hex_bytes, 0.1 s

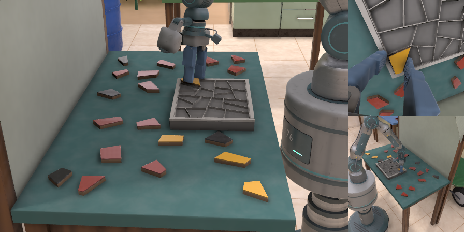R 34 551 1349, -11 98 -17, -58 -20 -79, 46. Base. Camera 604, -1 45 89, 100 2 0

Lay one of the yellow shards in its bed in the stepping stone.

7FB80A7CB805805803622800800800
